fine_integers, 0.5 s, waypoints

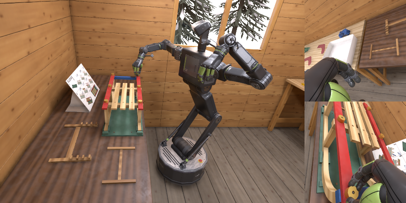R 347 -404 218, -1 0 -100, 84 54 -1, 18, tips 15 31 124, 24 64 125, 5 63 125, -10 42 57, -22 42 51. L 364 400 480, 1 1 -100, -99 -17 -1, 33, tips 16 -23 124, 24 -71 126, 7 -71 125, -10 -40 66, -21 -39 60. Base. Camera 1078 1041 831, -47 -74 -48, -87 50 7
34732,-40356,21829,-15094,-27495,60,1750,1469,3130,12378,2429,6414,12512,542,6347,12485,-1036,4211,5652,-2163,4159,5138,36352,39976,48050,-23925,20205,-38,3258,1559,-2321,12415,2381,-7104,12551,655,-7053,12508,-990,-4038,6567,-2147,-3865,5969,0,0,0

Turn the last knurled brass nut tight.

34699,-40263,21969,-19906,-24338,67,265,1756,5282,11626,2231,5361,12210,542,5320,12091,-1059,4238,5640,-2090,4069,5191,36295,40001,48055,-23928,20207,-43,3274,1602,-2341,12488,2377,-7088,12548,621,-7114,12579,-995,-4057,6500,-2104,-3914,5929,6,3,-1
